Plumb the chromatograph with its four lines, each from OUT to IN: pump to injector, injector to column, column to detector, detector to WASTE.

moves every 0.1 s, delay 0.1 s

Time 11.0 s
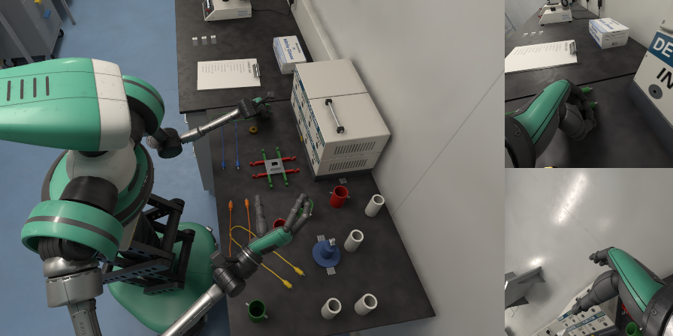C555 R517663344518484597590462477096t515488623i521606624m504606625r487607622l472604602e421694254 L517750500551585512523500403000t518461606i522457595m506457570r490460562l479460556e420733447

Lt504477484i500506507m500500497r500500497l500500498
L500499500t503482489i499500510m500500497r500500497l500500498
Lt500500501i496486515m500499498r500499499
Lt502500500i497487513l500499499
Lt503499499i497487512m500500503r499499503l500500502
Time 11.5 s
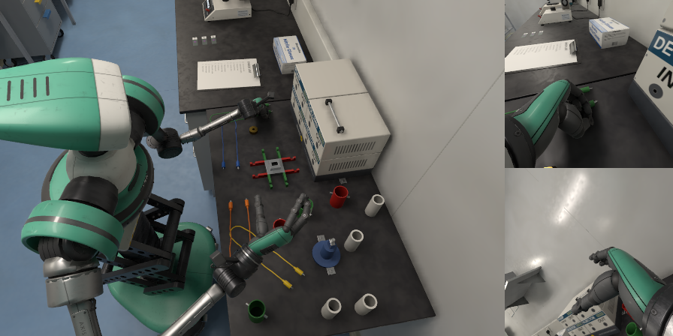C555 R517663344518484597590462477096t515488623i521606624m504606625r487607622l472604602e421694254 L518750500552585512523500403000t515460609i522460598m507456566r491459559l479459553e420733447

Lm500501505r499500504l500501504
Lm500501506r500500505l500501505
Lm500500505l500501504
Lr500500503
hold
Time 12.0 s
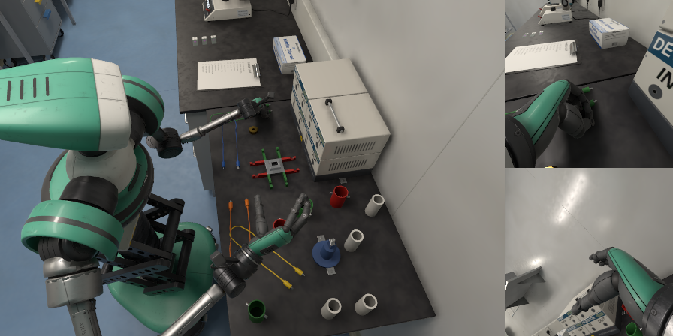C555 R517663344518484597590462477096t515488623i521606624m504606625r487607622l472604602e421694254 L517749500552585512523500403000t516460610i522459599m507457573r490459564l478461558e420733447

hold
Lm500500501
hold
hold
hold
Ll501500501
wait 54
L500499500
L500495500
L499490500
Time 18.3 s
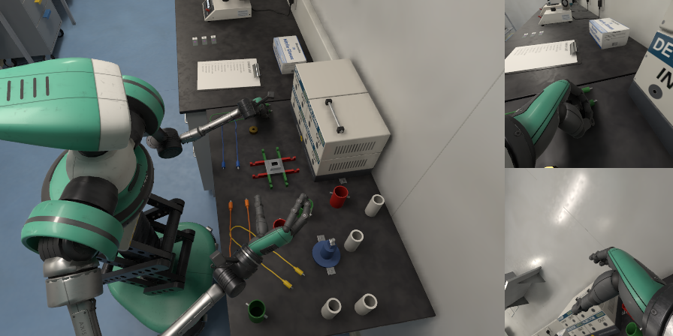C555 R517663344518484597590462477096t515488623i521606624m504606625r487607622l472604602e421694254 L517749500551585512523500403000t516460610i521458599m507457574r490459566l479461560e420733447

L498487500t502497496i498491507
L496487500500499500500t502501497i497487509
L494488500t501507497i496480509
L492490500500498500500t501512498i496477508
L490493500500498500500t501510497
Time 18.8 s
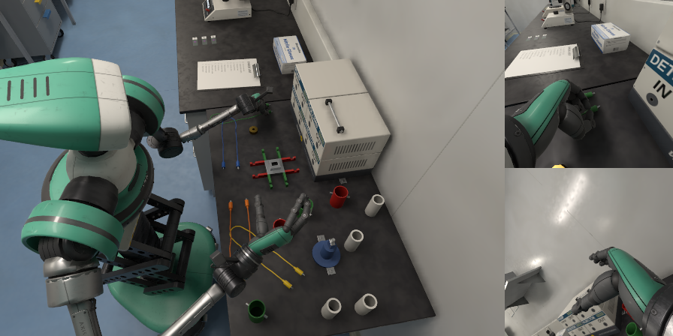C555 R517663344518484597590462477096t515488623i521606624m504606625r487607622l472604602e421694254 L515743500551585513524500403004t517467608i518440607m507457574r490459566l479461560e420733447

L491495500501498500500
L492496499501498500500
L494498499
L496499500
hold
